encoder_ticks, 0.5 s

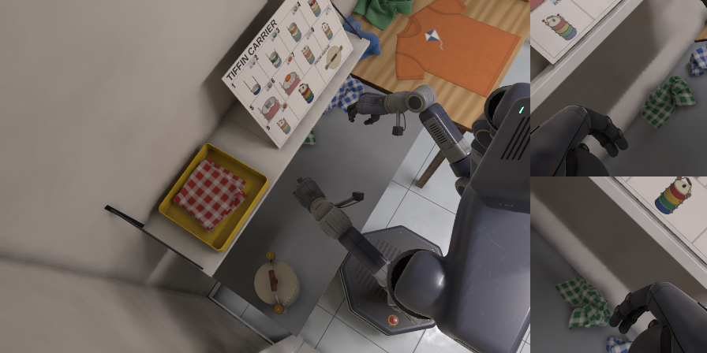R joints 12 -8 10 116 31 -68 -38, 427 -244 264, 20 5 -98, 94 25 21, 32, tips 15 23 124, 24 70 125, 7 70 125, -10 40 66, -21 39 59. L joints 30 -9 -42 115 7 -61 -16, 430 66 263, 19 -9 -98, -89 41 -21, 32, tips 15 -23 124, 24 -71 125, 7 -71 125, -10 -40 66, -21 -39 59. Torso joints 803. Base. Camera 204 371 1484, 29 -21 -93, -82 -56 -13
2186,1960,2166,3369,2397,1270,1617,32,15,23,124,24,70,125,7,70,125,-10,40,66,-21,39,59,2390,1948,1565,3356,2123,1356,1866,32,15,-23,124,24,-71,125,7,-71,125,-10,-40,66,-21,-39,59,803,0,0,2048

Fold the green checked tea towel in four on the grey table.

2205,1964,2152,3376,2396,1259,1618,32,15,24,124,24,70,125,7,70,125,-10,40,66,-21,39,59,2407,1954,1545,3362,2120,1345,1872,32,15,-23,124,24,-71,125,6,-70,125,-10,-40,66,-21,-39,59,777,0,0,2048
